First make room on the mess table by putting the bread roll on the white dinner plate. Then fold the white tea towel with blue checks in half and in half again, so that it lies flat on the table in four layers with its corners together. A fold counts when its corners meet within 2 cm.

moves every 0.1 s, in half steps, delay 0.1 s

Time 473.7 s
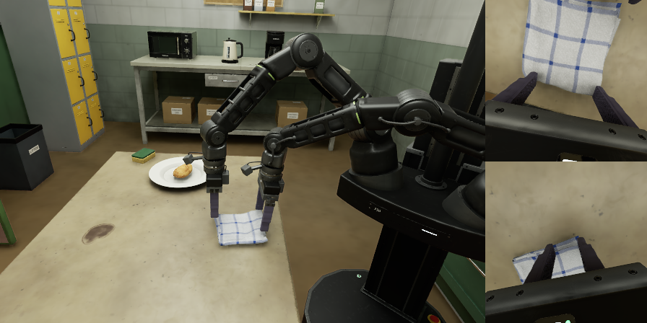C526 R481646450500600500491500600032e543523471 L521648443490600499491500600100e602548419

R492534512 L504518500
R498530506 L504512500
R500522502 L504508500
R502514500 L504508500
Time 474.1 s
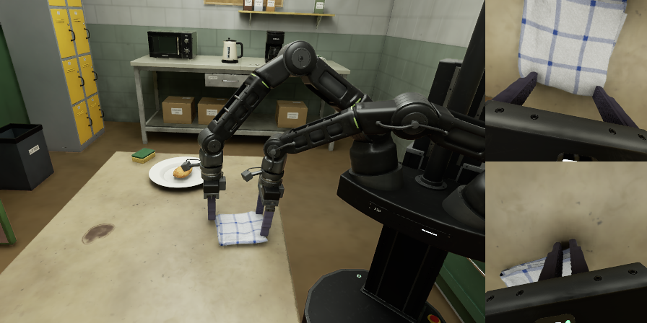C526 R480653451500600500491500600014e539527471 L521651443490600499491500600100e602549419

R502508500500502500500
L504494498500500498500
L502482500500500496490
L502470502500500496490
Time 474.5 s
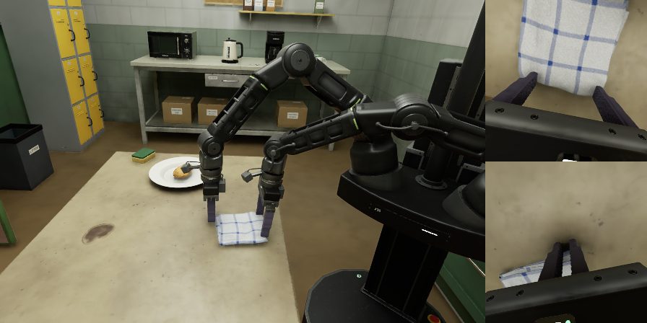C526 R480654451500600500492500600014e539528471 L521650443492600499491500600100e602550419

L506462504500500494490
L516466516500500494500
L525480529500500494460
L529490535500500494460
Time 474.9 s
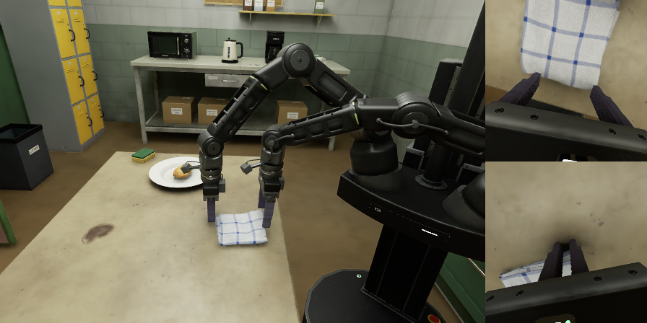C526 R480654451500600500492500600014e539528471 L524644446496600499491500600090e603548421

L527496533502500494460
L523498525502500494460
L518498518500500496460
L510498510500500498460
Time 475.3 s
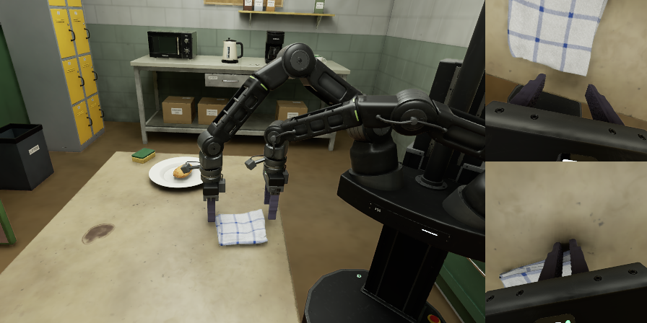C526 R480654451500600500492500600014e539528471 L528644452500600500491500600064e603548423

L504498504500500500467
hold
hold
hold
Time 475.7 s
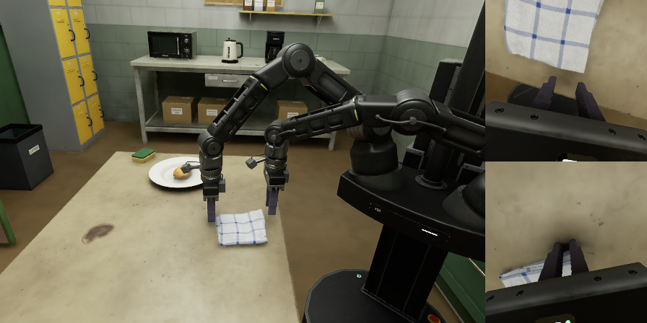C526 R480654451500600500492500600014e539528471 L529644453500600500491500600031e603548423

hold
L502510502500496500484
L500522506500492500500
L498528508500490500500
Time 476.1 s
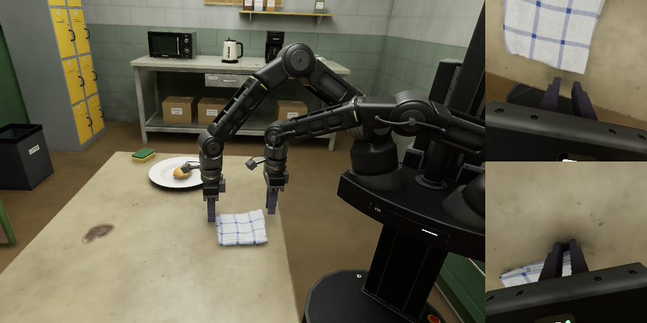C526 R480654451500600500492500600014e539528471 L528646454500600500488500599015e603550424

L498528506500490500500
L490524504
L482516504
L476508501
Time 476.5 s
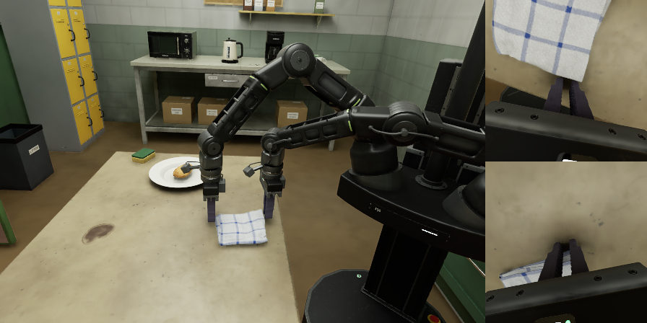C526 R480654451500600500492500600014e539528471 L526652455501600500484500599015e601559426

L476502499
L486500498
hold
L502498500
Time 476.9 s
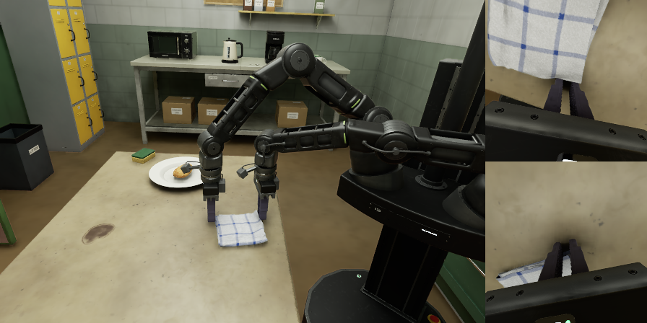C526 R480654451500600500492500600014e539528471 L522652454500600500484500599015e600569426

hold
hold
R502490500 L510490500
R500476500500500500540 L520478501500498500540
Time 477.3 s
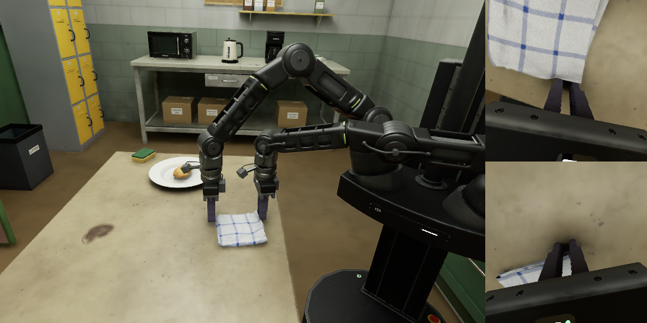C526 R480652451500600500492500600014e539527471 L523651455500600500484500599015e600567426

R498460498500500500540 L520460501500498500540
R498448500500500502540 L514444500500500500540
R508444502500500500540 L508436494500500500540
R518444502500500500540 L504436486500500500540
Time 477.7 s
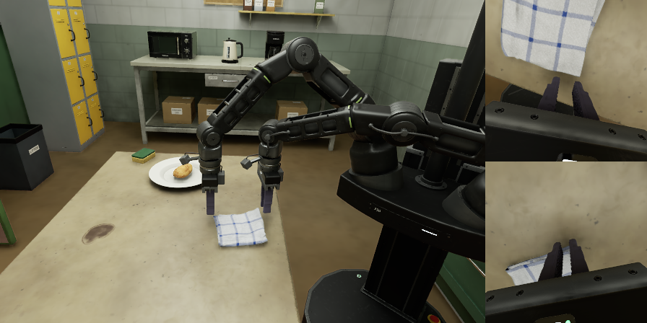C526 R480643452500600500492500600023e543522473 L525641454500600500483500599034e602554425

R522446503502500500540 L503440478500500500540
R522452503502500500540 L505446472500500500540
R518462502500500500540 L503456476500500500538
R514474502500500500540 L502470484
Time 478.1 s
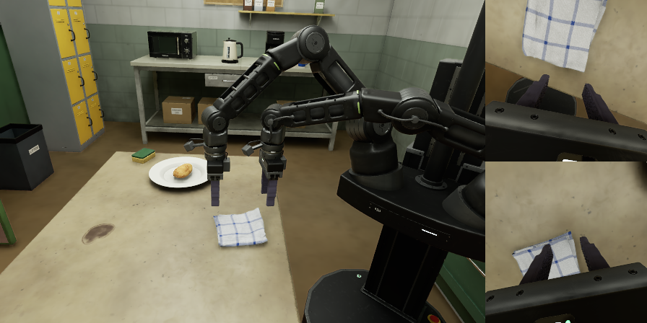C526 R484633452499600500492499600059e549516475 L525629449500600500483500599070e604546421

R508486502 L502484492
hold
hold
hold
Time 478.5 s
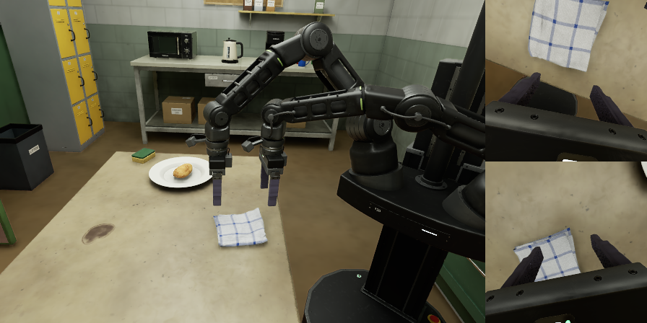C526 R484631452500600501492499600090e550515475 L525628448500600500483500599090e604545421

hold
hold
R500506498500500500460 L504506504500500504460
R496516498500500500460 L504514506498500510460
R494526498500500500460 L504522510498500514460
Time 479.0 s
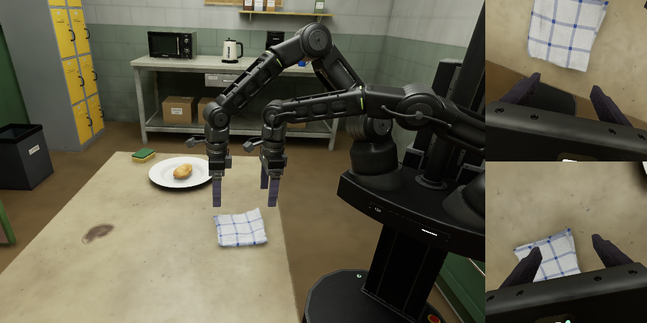C526 R483634452500600501492499600088e549516475 L525630449496600499483500599090e605543421

R492532496 L506528514498500518500
R490536496498498500460 L506532514495500520460
R490536496498498500460 L506534514495500520460
R492536496500500502460 L506538514497500520460
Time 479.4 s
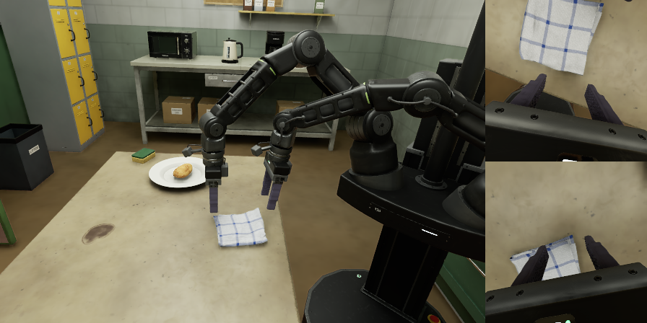C526 R481642451501600500491500600057e544521473 L525637452483599497483501599062e609536425

R494536496500500502460 L506538516497500520460
R496538498500500500466 L504538512498500516462
R500536500 L502538508498500512500
R500528498 L498538504
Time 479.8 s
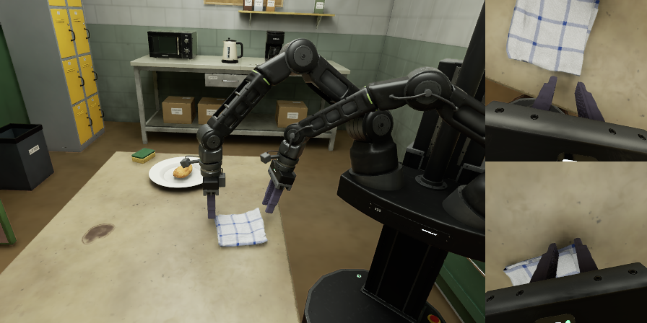C526 R480650451501600500491500600021e540526471 L526646454472596495483500599026e612536430

R502520500 L500534504
R502512500 L500526500
R504508500 L498516498
L490508498
